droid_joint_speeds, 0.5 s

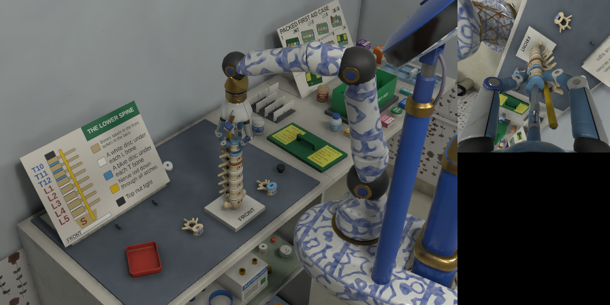R joints -7 6 0 103 0 71 18, 448 45 1088, -1 0 -100, 98 -20 -1, 32, tips 0 -19 146, 22 13 147, -23 14 146. Torso joints 521. Base. Camera -268 1214 2102, 43 -67 -61, -85 -53 -1

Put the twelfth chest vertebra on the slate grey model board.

[0.00, -0.04, 0.00, -0.45, 0.00, 0.49, 0.00, 0.89, 0.000, 0.001, 0.001, 0.002, 0.000, 0.001, -0.001, 0.002, 0.001, 0.000, 0.000, 0.000, 0.000]
